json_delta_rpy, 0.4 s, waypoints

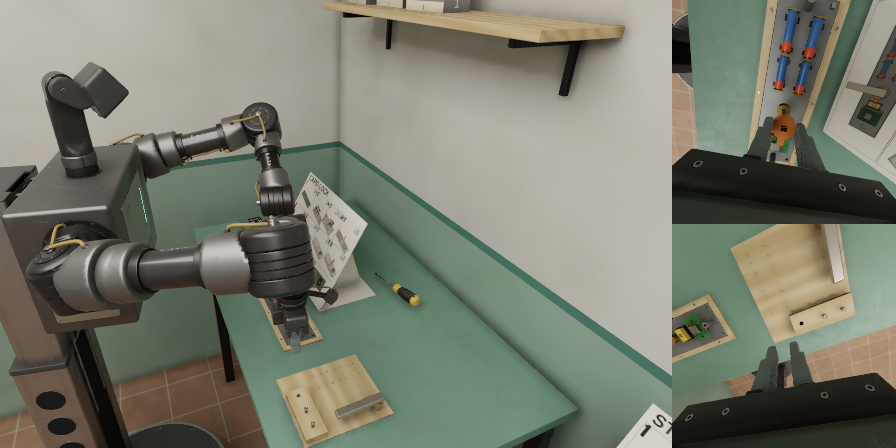R 446 -199 142, 0 1 -100, 5 -100 -1, 18. L 461 79 84, 0 0 -100, 98 18 0, 30. Base. Camera 358 -974 874, 20 85 -48, 97 -23 1

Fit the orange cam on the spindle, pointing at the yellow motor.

{"right": {"position": {"x": -0.1, "y": 0.3, "z": 0.1}}, "left": {"position": {"x": 0.6, "y": -0.1, "z": -5.8}, "rotation": {"roll": -0.1, "pitch": -0.1, "yaw": 0.0}, "grip": 0.00}, "base": {"forward": -0.2, "left": 0.0, "turn_left": 0.0}}
